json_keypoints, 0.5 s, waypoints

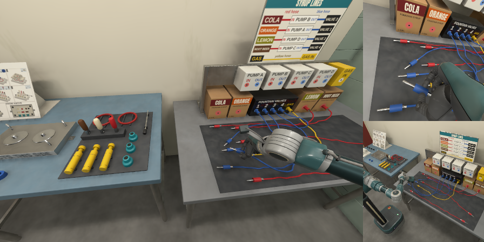R 444 -304 86, 8 26 -96, 84 -53 -8, 4, tips 18 32 107, 18 58 110, 6 45 63, -10 43 56, -22 41 51. Base. Head -6 41. Camera 135 -12 565, 75 -8 -66, -10 -99 0
{"arm": {"points": [435.1, -334.8, 201.7, 434.1, -297.2, 87.1, 454.7, -310.1, 85.3], "thumb": [17.9, 32.1, 107.4], "index": [18.2, 58.3, 109.6], "middle": [6.1, 44.7, 62.8], "ring": [-10.4, 43.4, 55.9], "little": [-21.9, 41.5, 50.8]}, "base": [0.0, 0.0, 0.000], "head": [-0.104, 0.716]}

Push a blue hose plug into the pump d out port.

{"arm": {"points": [434.9, -334.8, 201.9, 435.8, -298.4, 87.1, 452.7, -309.0, 85.6], "thumb": [18.8, 44.3, 100.5], "index": [21.4, 44.3, 101.5], "middle": [6.1, 44.8, 62.8], "ring": [-10.6, 43.6, 55.8], "little": [-21.4, 41.1, 51.0]}, "base": [2.2, -27.0, 0.000], "head": [-0.104, 0.717]}
